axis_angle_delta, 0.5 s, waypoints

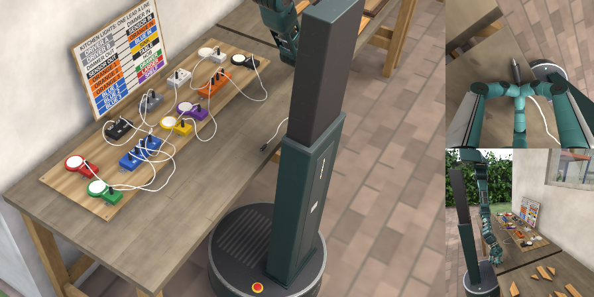R 87 -472 4, 0 0 -100, -58 82 0, 0, tips 0 -8 138, 7 4 138, -8 5 138. Base. Camera -622 1167 1346, 42 -56 -71, -80 -61 1

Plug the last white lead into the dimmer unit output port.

position: 0.6 0.5 3.4; rotation: 0.02 -0.01 -1.00 0.5; gripper: 3.0; thumb: 0.0 2.6 -2.5; index: -3.1 -1.8 -4.1; middle: 3.1 -1.8 -3.9
base: 0.0 0.0 0.0
